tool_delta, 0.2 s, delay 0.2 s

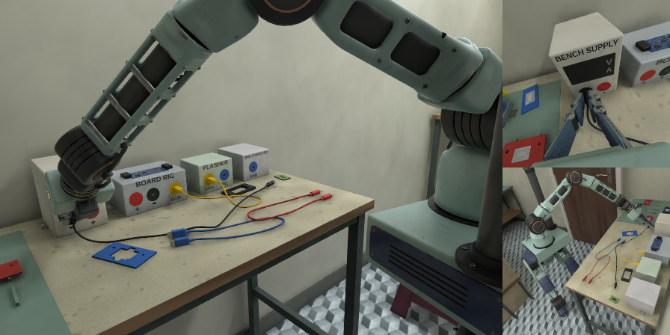R -380 283 662, -51 60 62, 77 -1 64, 11. Camera 340, -1 28 96, 100 4 0

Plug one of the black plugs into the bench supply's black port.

R507500505500500500489
